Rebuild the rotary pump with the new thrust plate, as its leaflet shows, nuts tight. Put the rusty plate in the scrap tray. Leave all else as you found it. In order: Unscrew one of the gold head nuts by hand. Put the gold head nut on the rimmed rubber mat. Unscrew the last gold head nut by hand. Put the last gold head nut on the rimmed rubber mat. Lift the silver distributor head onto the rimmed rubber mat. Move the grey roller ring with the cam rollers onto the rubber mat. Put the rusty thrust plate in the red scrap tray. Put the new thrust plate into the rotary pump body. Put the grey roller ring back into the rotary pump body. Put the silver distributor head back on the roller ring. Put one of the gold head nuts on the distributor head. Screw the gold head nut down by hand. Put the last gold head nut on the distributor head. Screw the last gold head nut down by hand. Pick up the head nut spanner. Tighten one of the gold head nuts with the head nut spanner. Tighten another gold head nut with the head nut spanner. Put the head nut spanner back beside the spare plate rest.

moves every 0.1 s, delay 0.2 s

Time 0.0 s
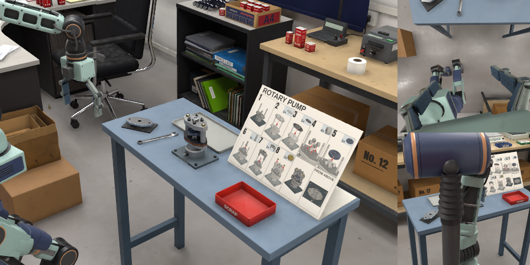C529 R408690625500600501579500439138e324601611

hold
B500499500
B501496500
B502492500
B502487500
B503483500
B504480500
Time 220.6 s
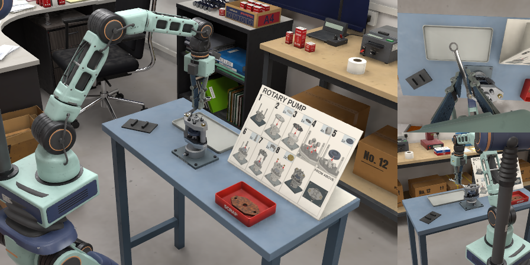C529 R506702665499600501579501439014e436617616

R511500488499519499500
R510500487499518499500
R509500487499517499500
R508500487498516499500
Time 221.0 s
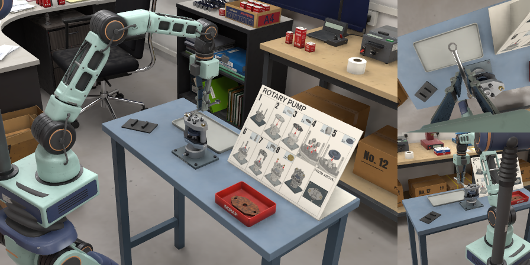C529 R510702662499600502558502419015e437618616

R506500489498511499500
hold
hold
R502500495499497499500
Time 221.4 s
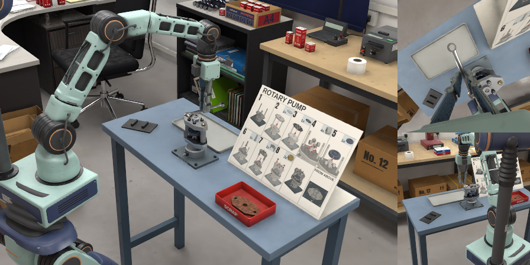C529 R512702660499600502542502409016e437618616

R501500498499491499500
R499500501499489499500
R497500503499490500500
R499500505499493500500
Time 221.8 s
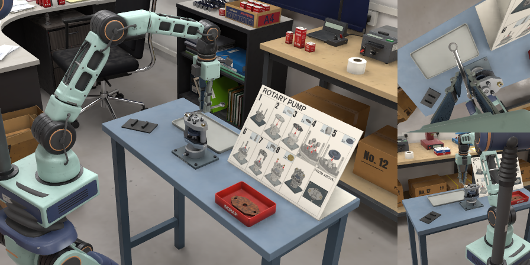C529 R512702660500600502548501412014e437617616

R502500506
R504500507
R504500506
hold
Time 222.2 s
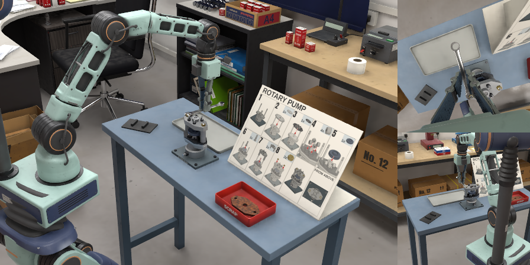C529 R512702662500600500556500417013e438618617

R501499501501500500500
hold
R500500500
hold
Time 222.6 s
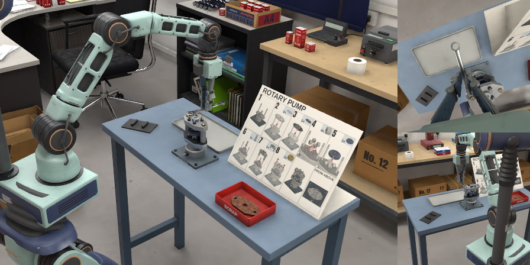C529 R513702663500600500556500417013e439620618

R501499502
R503496504
R503490504
R502482500500501500500
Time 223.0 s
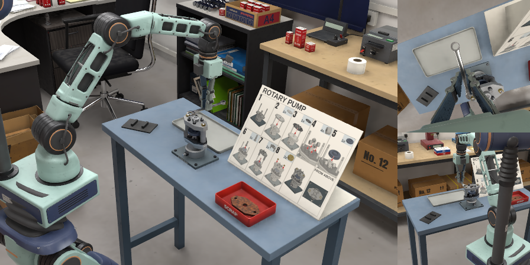C529 R513702664500600501556501417013e439620618

R505474489500508500500
R512471477500516500500
R519482463500526500500
R523498454500533500500
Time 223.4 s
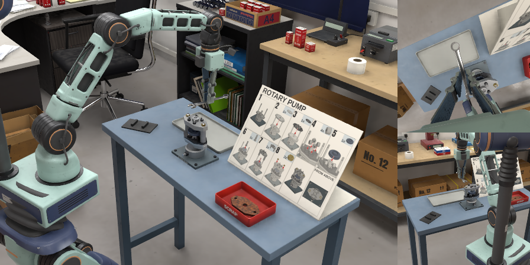C529 R515693661500600501549500413013e439620618

R523509451500537500500
R523513452499537500500
R520513458499533500500
R517512466500527500500
